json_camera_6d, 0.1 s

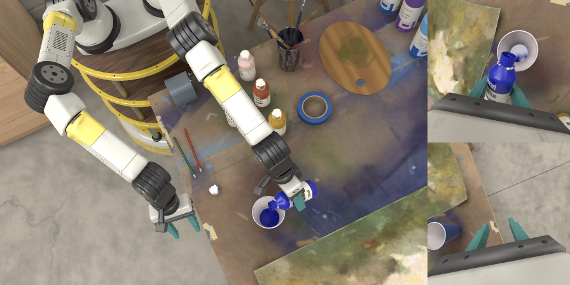R -78 248 1372, 28 59 76, -94 32 10, 52. L 230 160 1380, 35 54 77, -46 -61 64, 53. Camera 1517, -14 -33 -93
{"right": {"position": [-0.078, 0.248, 1.372], "rotation": [0.188, 0.741, -0.644, -0.942, 0.322, 0.096], "gripper": 0.052}, "left": {"position": [0.230, 0.160, 1.380], "rotation": [-0.815, 0.578, -0.035, -0.463, -0.615, 0.638], "gripper": 0.053}}

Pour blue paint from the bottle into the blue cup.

{"right": {"position": [-0.078, 0.248, 1.372], "rotation": [0.188, 0.741, -0.644, -0.942, 0.322, 0.096], "gripper": 0.052}, "left": {"position": [0.230, 0.160, 1.378], "rotation": [-0.820, 0.570, -0.060, -0.470, -0.609, 0.639], "gripper": 0.048}}
